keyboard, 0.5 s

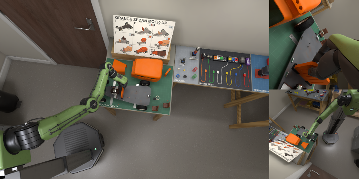R -90 1263 364, 0 89 -45, 99 -5 -11, 1, tips 15 36 125, 16 59 126, 6 45 63, -10 43 55. Base. Camera 2220, 0 97 26, 100 0 0

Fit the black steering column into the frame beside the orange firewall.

> z11 thumb 0 -8 0 index -1 7 0 middle 0 -1 7 ring 0 -3 6
